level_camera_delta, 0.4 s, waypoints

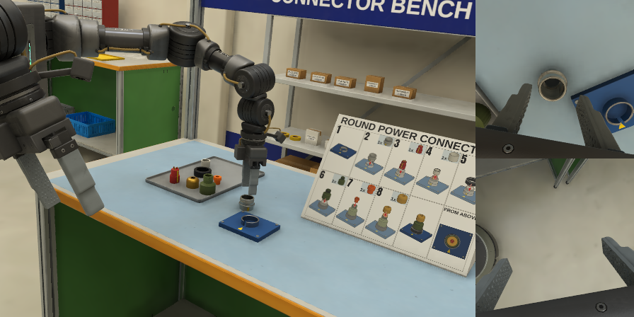R -183 247 537, 42 91 1, 65 -30 -70, 110. L 69 484 1224, 0 100 -4, 26 -4 -96, 55. Base. Camera 551, 3 32 95, 100 -8 0

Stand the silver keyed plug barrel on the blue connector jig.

R500499501500500500500 L500500501505490501500
